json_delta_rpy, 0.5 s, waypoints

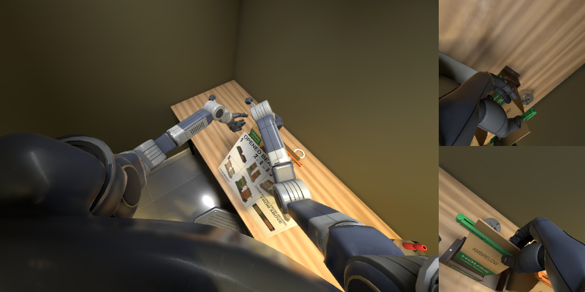R 597 -79 1005, 0 -1 -100, 78 -63 1, 9, tips 18 36 126, 21 62 128, 3 58 126, -10 40 65, -22 39 60. L 619 48 1014, 64 -74 -23, 12 -20 97, 31, tips 14 -24 124, 23 -70 126, 5 -71 126, -10 -40 66, -22 -39 59. Base. Head 17 61. Camera 97 21 1620, 47 15 -87, 30 -95 0

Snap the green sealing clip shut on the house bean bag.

{"right": {"position": {"x": 0.2, "y": -1.4, "z": -1.9}, "rotation": {"roll": 0.0, "pitch": -0.1, "yaw": -0.1}, "grip": 0.00, "thumb": {"thumb_x": -0.5, "thumb_y": 17.4, "thumb_z": -5.5}, "index": {"index_x": 0.0, "index_y": 0.2, "index_z": 0.0}, "middle": {"middle_x": 2.2, "middle_y": -9.3, "middle_z": -3.9}, "ring": {"ring_x": -0.5, "ring_y": -0.2, "ring_z": 0.3}, "little": {"little_x": 0.1, "little_y": 0.0, "little_z": 0.0}}, "left": {"position": {"x": -1.7, "y": 2.2, "z": -0.3}, "rotation": {"roll": -0.1, "pitch": 0.1, "yaw": -0.7}, "grip": 0.34, "thumb": {"thumb_x": 0.2, "thumb_y": 0.9, "thumb_z": 0.0}, "index": {"index_x": 0.8, "index_y": 0.4, "index_z": -0.9}, "middle": {"middle_x": 0.1, "middle_y": -0.8, "middle_z": -0.1}, "ring": {"ring_x": -0.7, "ring_y": 0.9, "ring_z": 0.7}, "little": {"little_x": 0.4, "little_y": 0.3, "little_z": 0.9}}, "head": {"pan": 0.0, "tilt": -0.2}}
